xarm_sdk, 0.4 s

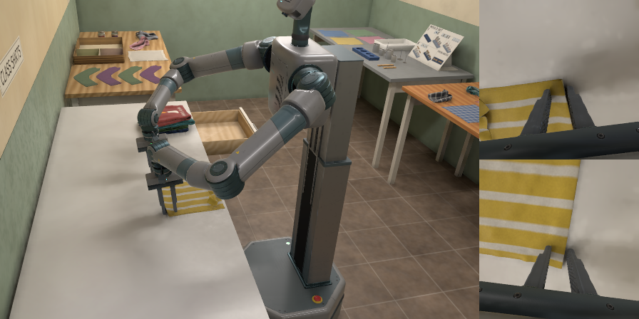R 585 -180 795, -10 0 -100, 99 4 -10, 31. L 564 118 795, -10 0 -100, 99 5 -10, 32. Base. Camera 679 1534 1805, -23 -84 -49, -97 24 4
right.set_servo_cartesian([585.3, -180.3, 794.5, -174.4, 0.0, 92.0])
right.set_gripper_position(205)
left.set_servo_cartesian([563.8, 118.0, 794.6, -174.3, -0.1, 92.9])
left.set_gripper_position(212)
base.move(0.0, 0.0, 0.0)

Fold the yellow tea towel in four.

right.set_servo_cartesian([582.3, -180.6, 791.3, -174.0, -0.1, 92.0])
right.set_gripper_position(152)
left.set_servo_cartesian([560.4, 117.7, 792.3, -173.7, -0.2, 92.9])
left.set_gripper_position(153)
base.move(-0.2, 0.0, 0.0)
